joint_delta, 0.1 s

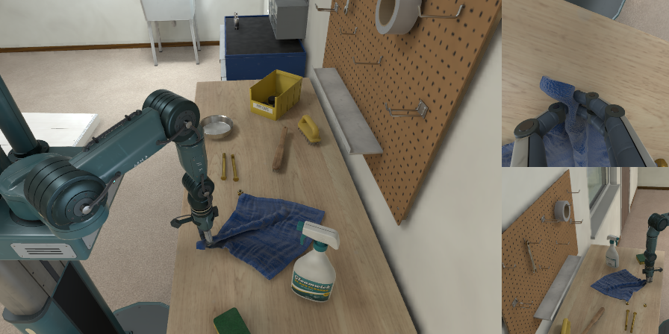R joints 36 -87 74 105 15 2 -79, 345 134 29, -1 0 -100, -42 91 1, 0, tips 0 -21 120, 10 -8 120, -10 -7 120. Torso joints 911. Camera 492 -465 851, -1 75 -67, 100 1 -1

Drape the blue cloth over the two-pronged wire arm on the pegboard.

R418613403583440514528500t500521492i500488491m500488492
